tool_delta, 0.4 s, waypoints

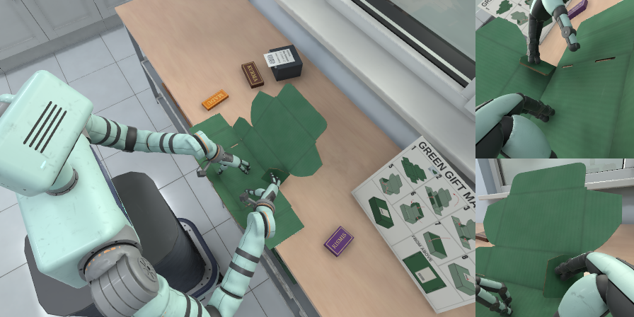R 41 957 416, -41 64 65, 85 0 53, 81, tips 12 -11 103, 18 90 104, 3 90 105. L -52 1007 484, 1 100 -1, -100 1 -4, 81, tips 13 11 103, 18 -90 104, 4 -90 105. Base. Camera 1021, -3 88 47, 100 4 0

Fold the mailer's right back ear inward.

R502504509500500500500t500500500i500499500m500499500 L499501509496501500500t500500500i500500500m500503502 B500500500
